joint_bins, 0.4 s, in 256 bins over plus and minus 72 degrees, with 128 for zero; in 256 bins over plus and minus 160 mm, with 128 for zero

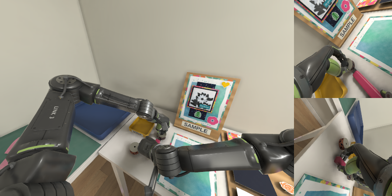R joints 96 1 -106 115 -140 57 -140, 353 161 23, 49 -3 -87, 7 100 0, 20, tips 16 27 124, 24 62 126, 6 62 125, -10 43 56, -22 42 51. L joints 114 48 -123 118 64 -44 57, 480 148 47, 1 0 -100, -90 43 -1, 18, tips 15 -29 124, 25 -61 126, 6 -62 125, -10 -43 56, -22 -42 51. Torso joints 302. Base. Camera 102 45 495, 76 40 -51, 47 -88 0

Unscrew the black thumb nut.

128 128 128 128 128 128 128 15 128 128 128 127 127 127 128 128 128 128 128 128 128 128 128 123 107 137 128 123 74 210 8 128 128 128 128 129 127 128 128 128 128 128 128 128 128 128 128 128 128 128
